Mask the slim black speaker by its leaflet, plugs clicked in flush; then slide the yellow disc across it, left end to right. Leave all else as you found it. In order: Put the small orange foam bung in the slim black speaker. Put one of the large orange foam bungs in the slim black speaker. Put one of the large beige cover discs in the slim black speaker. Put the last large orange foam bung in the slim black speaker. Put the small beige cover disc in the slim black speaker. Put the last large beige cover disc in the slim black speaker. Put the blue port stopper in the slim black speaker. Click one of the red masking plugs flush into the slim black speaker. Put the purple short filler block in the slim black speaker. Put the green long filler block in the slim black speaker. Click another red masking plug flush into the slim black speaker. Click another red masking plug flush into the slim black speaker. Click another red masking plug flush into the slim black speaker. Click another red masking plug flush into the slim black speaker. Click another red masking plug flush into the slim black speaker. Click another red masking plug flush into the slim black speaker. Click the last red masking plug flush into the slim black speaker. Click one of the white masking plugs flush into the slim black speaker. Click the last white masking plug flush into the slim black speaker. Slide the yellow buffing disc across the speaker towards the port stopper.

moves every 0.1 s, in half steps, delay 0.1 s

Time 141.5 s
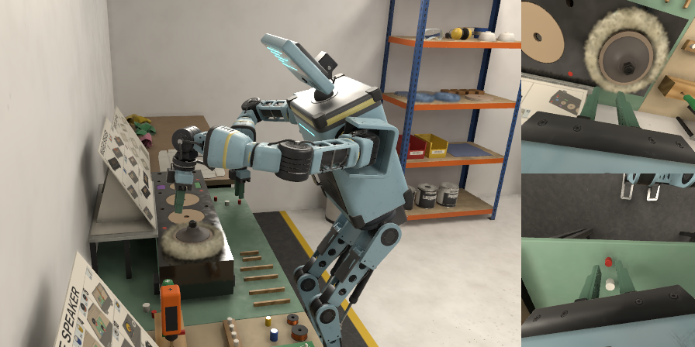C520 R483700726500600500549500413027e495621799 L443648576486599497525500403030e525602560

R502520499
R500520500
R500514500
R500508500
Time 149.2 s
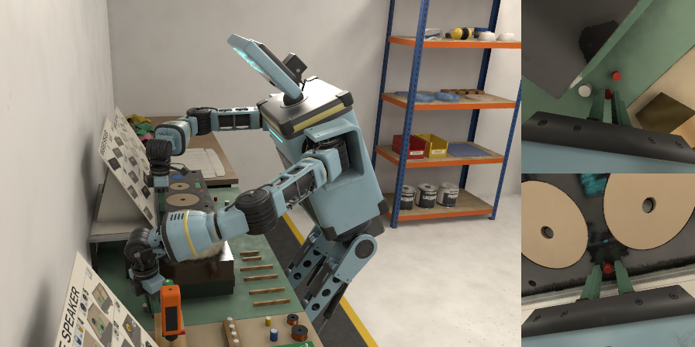C520 R418676636500600500524500403024e443613709 L433704528511599509570499428012e501628533

R500496500
R500480502
R500468502
R500476500
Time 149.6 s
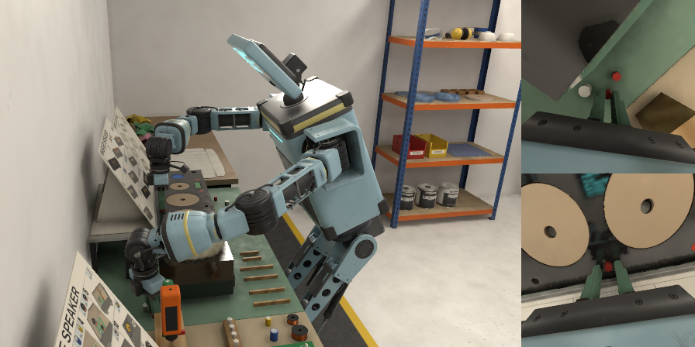C520 R418674636500600500524500403024e443612709 L433704528511599509570499428012e501628533

R500490498
hold
R500500500500500500476
hold
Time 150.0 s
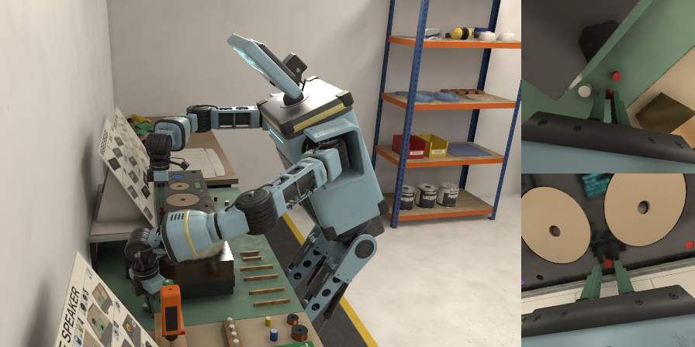C520 R418671636500600500524500403024e443611709 L433704528511599509570499428012e501628533

hold
hold
R500502500
R500514500
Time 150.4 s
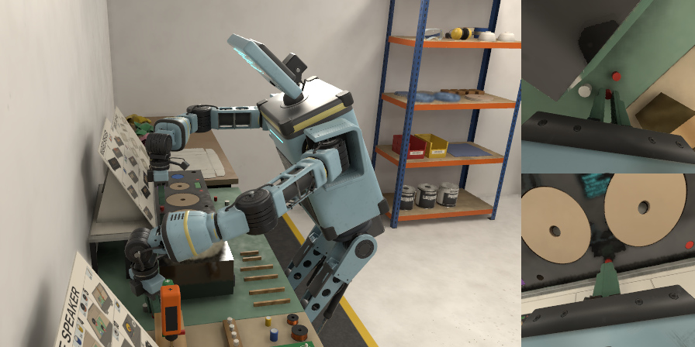C520 R418671636500600500524500403000e443611709 L433704528511599509570499428012e501628533

R500524500
R500528500
R500526500 L500498500
R500526500 L500492500
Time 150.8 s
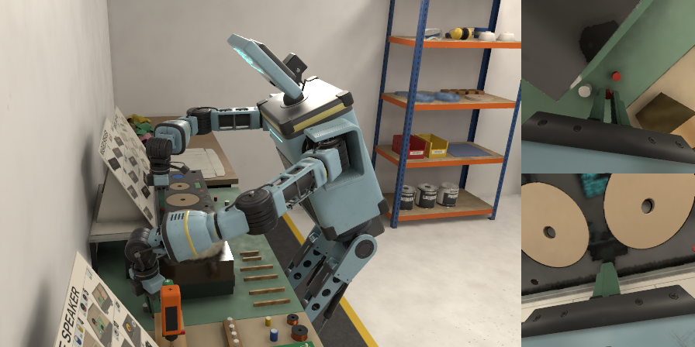C520 R418675636500600500524500403000e443613709 L433704528511599509570499428012e501628533

R500526500 L498486500502500500500
R500520500 L498476500e504482491
R500516500500500498530 L498470500
R500494500e500490502 L496474499500500500500
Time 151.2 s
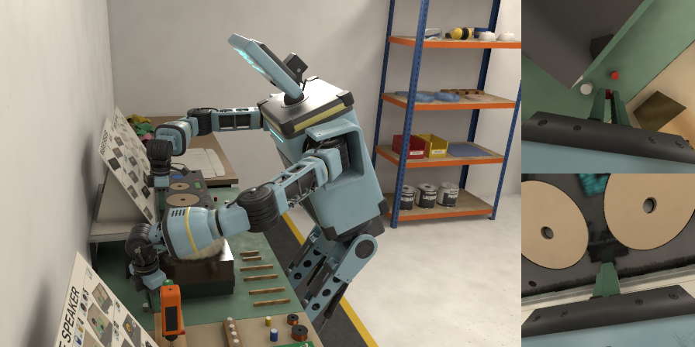C520 R418676636499600500524500403000e443614709 L433699528510599510570500428012e501626532

R498470500e500478502 L496484499
R498468500 L500492500
L502496500
hold
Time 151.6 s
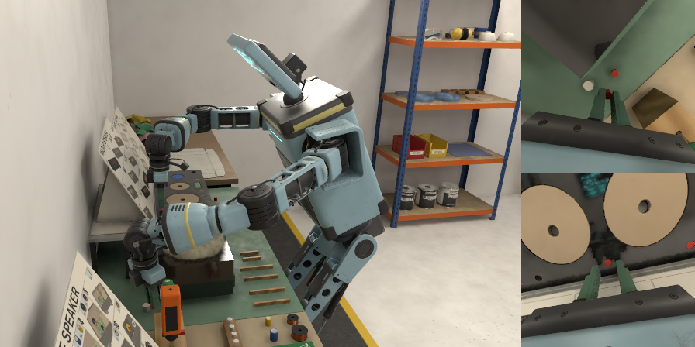C520 R418672636500600500524500403030e443611709 L433696528510599510570500428012e502624531

hold
R503480507500498500500 L500466500
R508466518498496501500 L501430502
R520472548498492501500 L500406508
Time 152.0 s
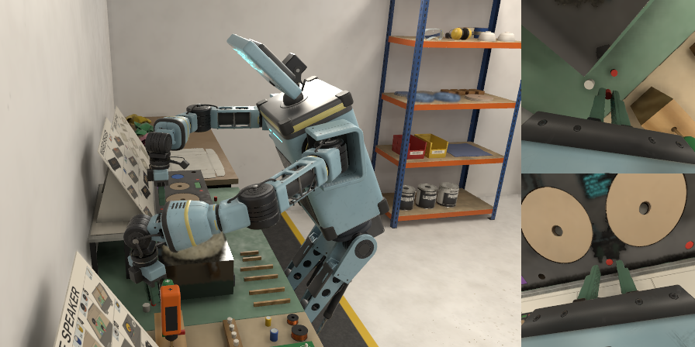C520 R418669637500600500525500403030e443610710 L433691528510599510570500428012e503623530

R531492577500488502497 L502402517
R535500595499486504500e509492603 L504400528e511452486
R538502599499486504500e516492608 L507406541e511454490
R538500601499484504500e524496608 L511416558e508464494
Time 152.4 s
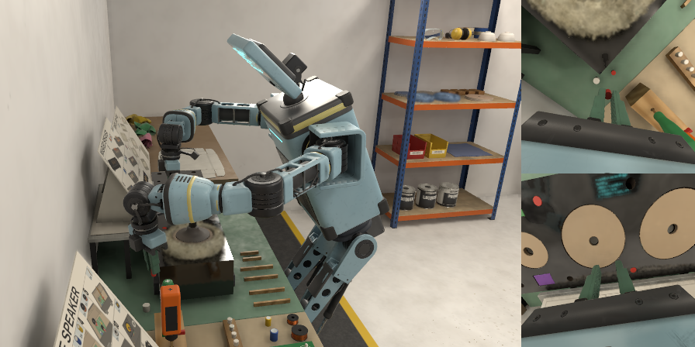C520 R425667654497600498533500406027e443608727 L434670532510599509569500428012e505613526

R538500601500484502500e533498606 L514430573e505472495
R540502602500484502500 L517448586e500478500
R540502602500484502500 L519462595502500500500e495484503
R540502602499484504500 L519474601
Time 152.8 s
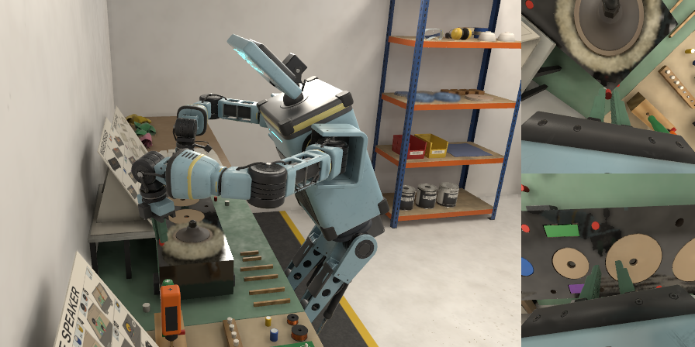C520 R433667676495600497545499411027e450607750 L437656549510599509569499428012e506607525

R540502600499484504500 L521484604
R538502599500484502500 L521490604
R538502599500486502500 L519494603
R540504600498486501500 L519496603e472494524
